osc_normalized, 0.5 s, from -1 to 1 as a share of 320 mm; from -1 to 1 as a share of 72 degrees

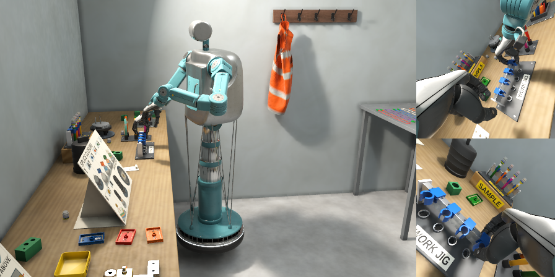R 447 17 946, -1 1 -100, 98 -20 -1, 31, tips 14 21 124, 19 67 124, 4 67 123. L 436 221 1053, 0 0 -100, -71 70 0, 29, tips 15 -25 124, 21 -68 126, 4 -68 125. Base. Camera 937 2237 1639, -36 -88 -31, -92 38 0

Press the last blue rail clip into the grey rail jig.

[-0.007, 0.002, 0.036, 0.000, 0.000, 0.000, 0.66, 0.000, 0.000, 0.000, 0.000, 0.000, 0.000, 0.000, 0.000, 0.000, 0.000, 0.000, 0.000, 0.000, 0.000, 0.000, 0.40, 0.000, 0.000, 0.000, 0.000, 0.000, 0.000, 0.000, 0.000, 0.000, 0.000, 0.000, 0.000]
